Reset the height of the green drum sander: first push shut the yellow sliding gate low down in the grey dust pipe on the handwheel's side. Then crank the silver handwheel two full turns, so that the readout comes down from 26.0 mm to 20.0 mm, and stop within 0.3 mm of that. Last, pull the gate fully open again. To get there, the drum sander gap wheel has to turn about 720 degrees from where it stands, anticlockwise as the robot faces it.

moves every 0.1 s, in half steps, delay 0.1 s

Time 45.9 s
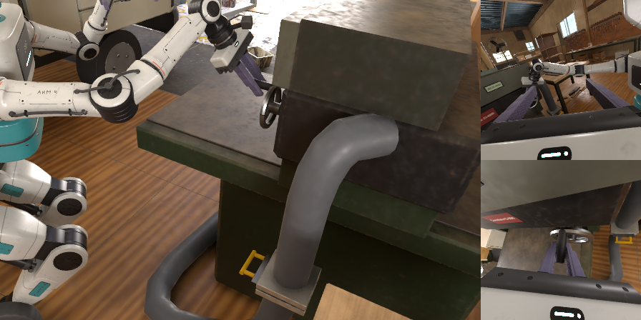C536 R527612492561578515460546421022e444594430 L432570531540507409409515461128e368630599

R500504508
R500506506
R497508505
R493508504
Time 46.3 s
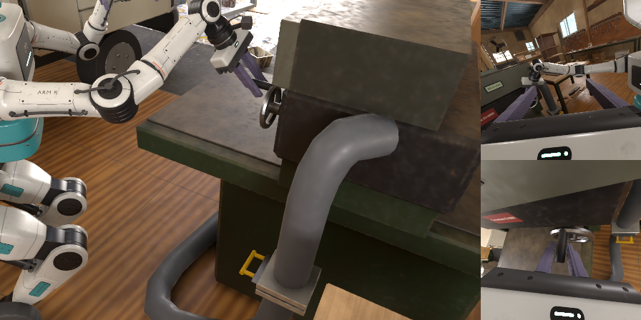C536 R527613493561578516461547421051e444595430 L432570531540507409409515461128e368630599

R470502510498496499500
R446502523494490500500
R427514520488484501500
R418530503482476503500
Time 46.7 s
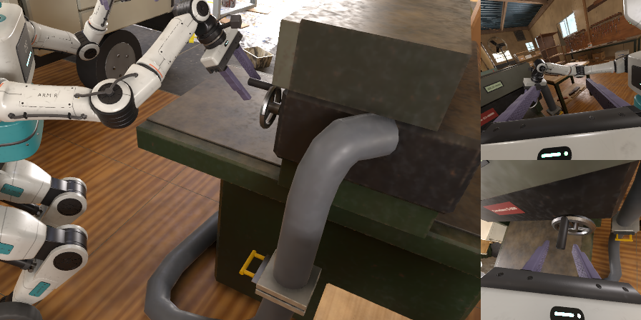C536 R516614496560578516467543416060e444597427 L432570531540507409409515461128e368630599

R440548469478472504500
R467558440478470502500
R483564428478470504500
R487562429476470504500
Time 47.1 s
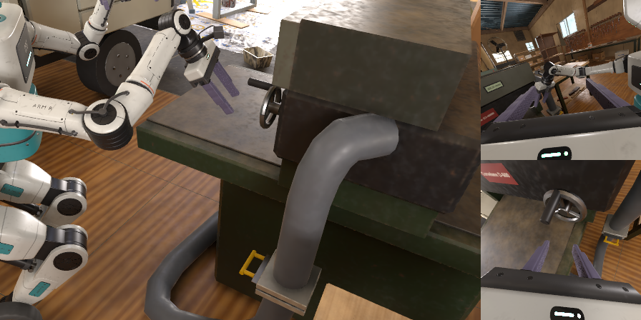C536 R507626485556582516487527405060e443604413 L432570531540507409409515461128e368630599

R490560432476470502500
R491560434478472502500
R491558436478472504500
R493558438478470504500
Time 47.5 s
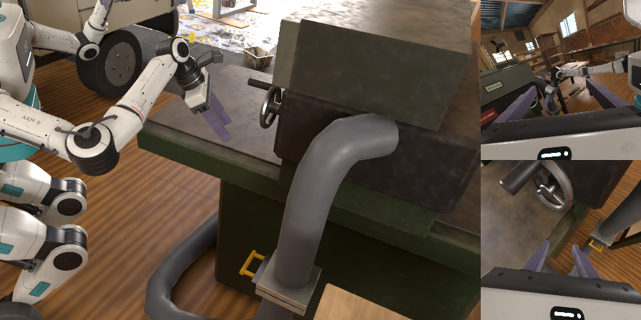C536 R504639471551585513509510401060e438608399 L432570531540507409409515461128e368630599

R496558439478470502500
R496558441478472502469
R499558442478472502500
R501560444478472502500
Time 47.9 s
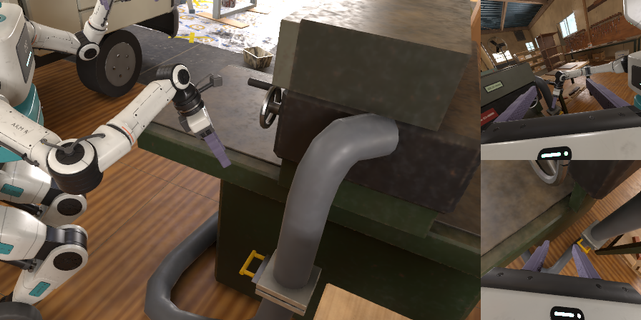C536 R504652457547588509531493405057e433611389 L432570531540507409409515461128e368630599

R503562443478472502500
R506564445478470502500
R509566448478470502500
R513568449480472501500
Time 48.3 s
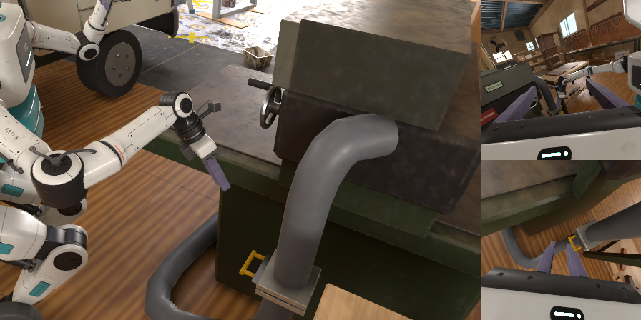C536 R505667445545589504552478417029e429613383 L432570531540507409409515461128e368630599

R518572452480472501500
R523574454477470500500
R529578461477470500500
R536580465478472502500
